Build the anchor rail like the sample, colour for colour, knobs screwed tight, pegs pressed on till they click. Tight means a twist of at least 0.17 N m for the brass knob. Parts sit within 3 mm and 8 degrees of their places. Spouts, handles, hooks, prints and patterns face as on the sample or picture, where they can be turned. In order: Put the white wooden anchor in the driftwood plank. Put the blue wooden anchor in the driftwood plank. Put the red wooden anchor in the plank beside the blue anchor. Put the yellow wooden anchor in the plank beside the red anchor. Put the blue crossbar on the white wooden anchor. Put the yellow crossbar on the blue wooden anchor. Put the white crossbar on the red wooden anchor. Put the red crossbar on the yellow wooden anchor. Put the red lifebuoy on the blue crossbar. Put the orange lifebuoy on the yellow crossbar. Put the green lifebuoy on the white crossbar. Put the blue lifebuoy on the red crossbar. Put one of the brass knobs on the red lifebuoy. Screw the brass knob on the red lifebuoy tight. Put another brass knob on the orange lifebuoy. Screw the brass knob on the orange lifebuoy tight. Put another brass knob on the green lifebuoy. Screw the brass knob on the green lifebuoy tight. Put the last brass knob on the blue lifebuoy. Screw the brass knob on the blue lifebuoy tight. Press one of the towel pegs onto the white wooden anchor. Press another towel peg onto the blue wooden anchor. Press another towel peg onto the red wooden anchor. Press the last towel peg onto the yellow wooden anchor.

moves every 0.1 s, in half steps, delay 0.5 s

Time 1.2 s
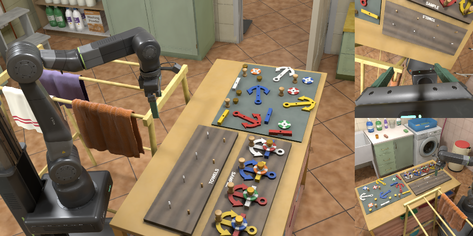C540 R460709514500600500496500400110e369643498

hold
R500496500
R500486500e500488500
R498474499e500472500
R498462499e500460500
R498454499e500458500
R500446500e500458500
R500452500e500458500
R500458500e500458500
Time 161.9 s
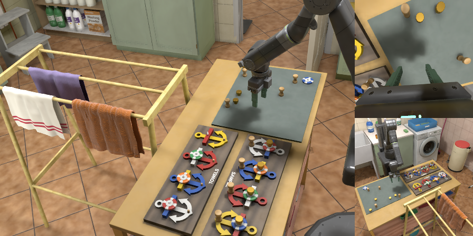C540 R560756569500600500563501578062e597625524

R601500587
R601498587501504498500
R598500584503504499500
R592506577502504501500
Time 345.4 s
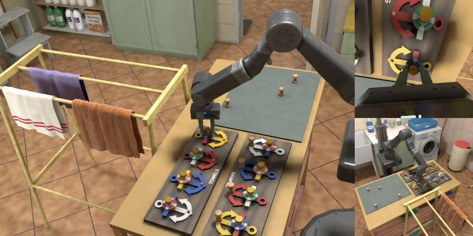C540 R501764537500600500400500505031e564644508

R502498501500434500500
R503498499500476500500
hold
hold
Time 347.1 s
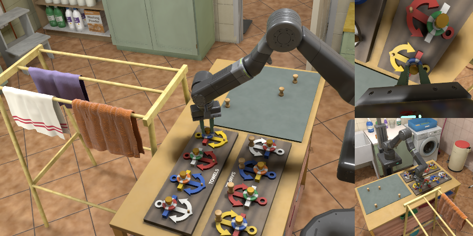C540 R501764537500600500400500497024e564644508

R500500500500614500500
R500500500500614500500
R500500500500616500500
R500500500500616500500
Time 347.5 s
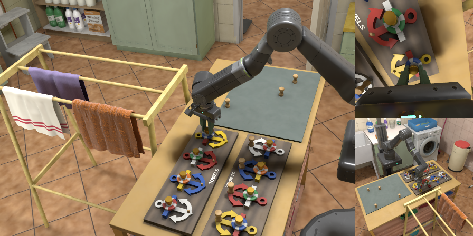C540 R501764537500600500432500574024e564644508

R500500500500614500500
R500500500500614500500
R500500500500614500500
R500500500500614500500
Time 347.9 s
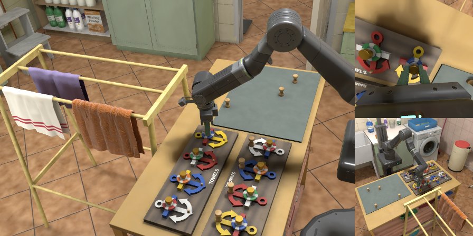C540 R501764537500600500510500599024e564644508

R500500500500614500500
R502500501500614500500
R502500501500614500500
R502500501500614500500
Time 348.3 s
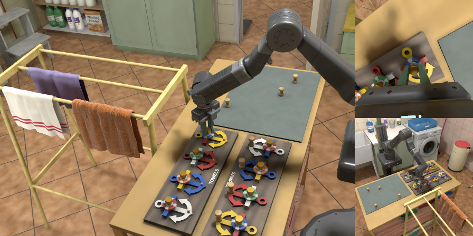C540 R501764537500600500582500557024e564644508

R502500501500614500500
R502500501500614500500
R502500501500614500500
R502500501500606500510
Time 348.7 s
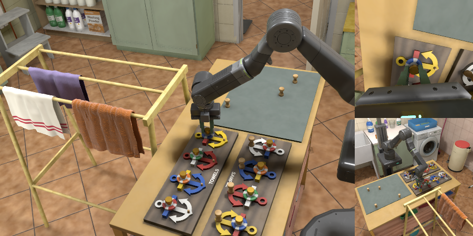C540 R501764537500600500597500477024e564644508

R502498501500568500507
hold
R503498499500504500500
hold
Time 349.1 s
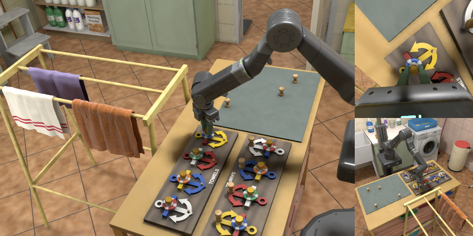C540 R501764537500600500547500411024e564644508

hold
hold
hold
R502500501500452500500
